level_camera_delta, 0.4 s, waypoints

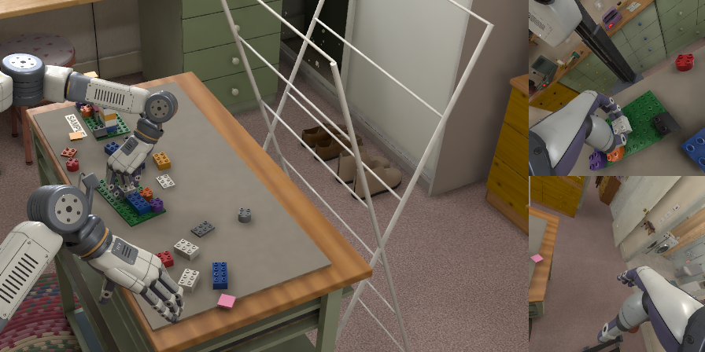R -165 919 858, 0 100 0, 100 0 -9, 96, tips 15 -12 123, 21 106 124, 4 106 125, -13 107 122, -28 104 102. L -290 1167 1465, 1 100 1, 78 -1 62, 28, tips 14 -24 124, 24 -67 126, 6 -68 125, -10 -41 61, -22 -40 55. Base. Camera 1214, 2 61 79, 100 -4 0

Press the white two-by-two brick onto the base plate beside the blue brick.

R500500500 L501503498501500499485t500496500i500502500m500502500r500500500l501500500 B500500500
